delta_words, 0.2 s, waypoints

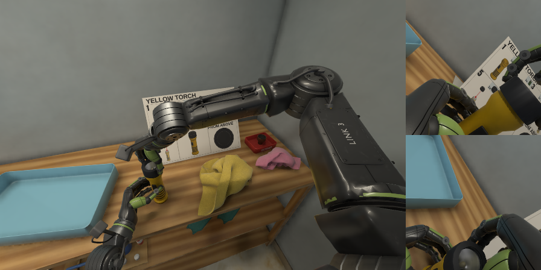R -156 375 328, 0 100 0, -78 0 63, 50, tips 15 12 124, 24 78 125, 7 76 125, -9 40 58, -21 40 53. L -161 459 322, 73 0 68, 68 0 -73, 34, tips 15 -22 124, 21 -70 125, 5 -71 125, -13 -71 122, -27 -67 109. Base. Head -22 38. Camera 553, 0 62 79, 100 0 0

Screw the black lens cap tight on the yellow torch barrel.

R left 1 down 1 near 1 cw 25 close 15t502523496i499487498m500488497r500501498l500501499 L right 0 tipaway 0 close 15t503460484i499522493m500514495r500507498l500501500 B500500500
